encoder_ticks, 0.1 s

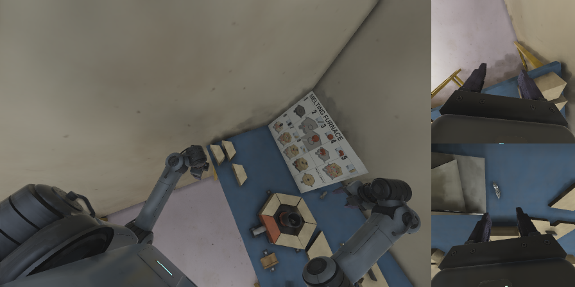R joints 34 6 22 63 -52 -100 -128, 582 -357 151, -1 0 -100, -38 -92 1, 55. L joints -12 -8 11 109 -46 -98 -37, 344 223 71, 0 0 -100, 94 34 0, 70. Torso joints 587. Base. Camera 209 35 878, 34 24 -91, 58 -81 0
2434,2111,2300,2760,1459,905,596,55,1912,1957,2173,3284,1526,938,1627,70,587,0,0,2048

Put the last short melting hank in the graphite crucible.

2436,2165,2218,2668,1463,1024,564,55,1912,1957,2173,3284,1526,938,1626,70,587,0,0,2048
